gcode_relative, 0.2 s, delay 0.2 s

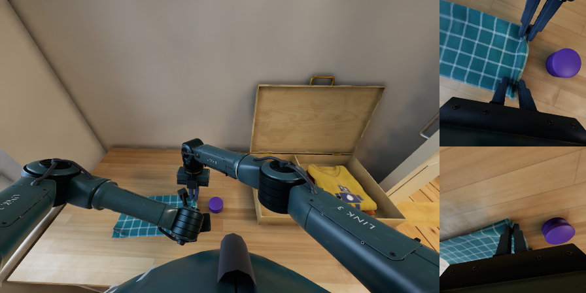R 446 128 759, -23 5 -97, 0 -100 -5, 7. L 343 114 751, 36 12 -92, 20 -98 -5, 23. Base. Head 4 42. Camera 112 6 1323, 74 5 -67, 7 -100 0

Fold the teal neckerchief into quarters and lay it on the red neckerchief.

T1 G91 G1 X0.0 Y0.0 Z0.0 A0.0 B0.0 C0.0 S5.7
T2 G91 G1 X-0.7 Y1.4 Z0.0 A0.4 B0.2 C-0.1 S16.0
